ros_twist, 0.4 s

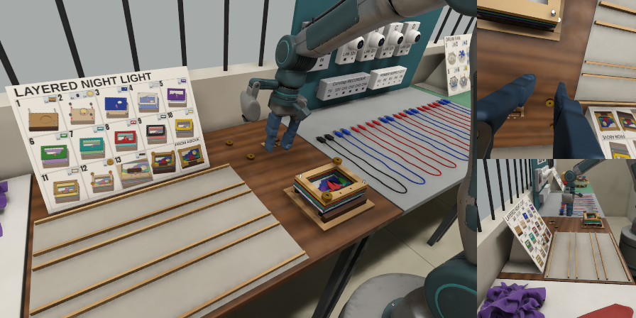R 519 153 101, -3 14 -99, -13 98 14, 37. Base. Camera -65 399 503, 78 -21 -59, -22 -97 5

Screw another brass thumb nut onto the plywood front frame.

twist: {linear: {x: 0.125, y: 0.056, z: -0.018}, angular: {x: 0.01, y: 0.00, z: 1.74}}
gripper: {position: 0.037}
cmd_vel: {linear: {x: 0.000, y: 0.000}, angular: {z: 0.000}}
